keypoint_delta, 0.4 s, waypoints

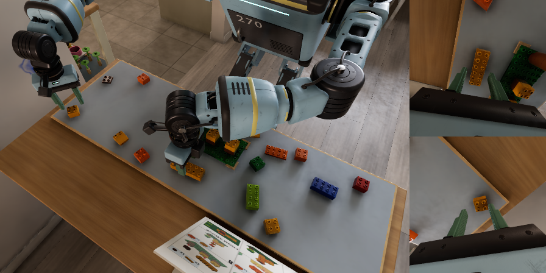R -420 603 545, 0 100 1, -92 0 -39, 48. L -43 602 330, 0 100 0, 44 0 90, 48. Base. Camera 660, 1 82 57, 100 -1 0

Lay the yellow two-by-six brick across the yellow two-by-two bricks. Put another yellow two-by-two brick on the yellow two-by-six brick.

R495507494 L499511502
